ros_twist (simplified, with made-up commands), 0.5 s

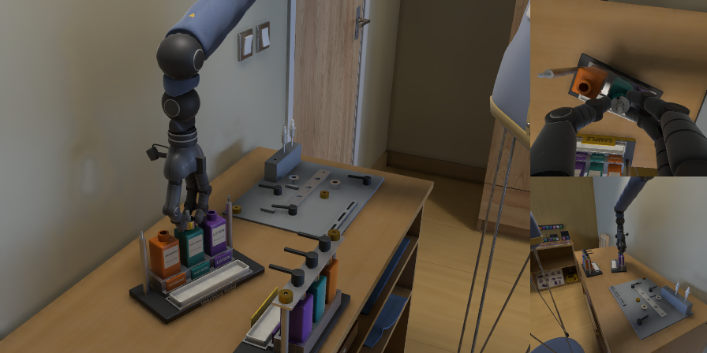R 812 -126 161, 0 1 -100, -46 -89 -1, 21, tips 0 -23 176, 15 21 177, -15 22 178. Base. Camera 705 1090 841, -5 -90 -43, -100 5 1

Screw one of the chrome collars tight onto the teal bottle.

twist: {linear: {x: 0.002, y: -0.003, z: 0.001}, angular: {x: -0.02, y: 0.01, z: -1.74}}
gripper: {position: 0.007}
thumb: {thumb_x: 0.000, thumb_y: 0.000, thumb_z: 0.000}
index: {index_x: 0.000, index_y: 0.000, index_z: 0.000}
middle: {middle_x: 0.000, middle_y: 0.000, middle_z: 0.000}
cmd_vel: {linear: {x: 0.000, y: 0.000}, angular: {z: 0.000}}
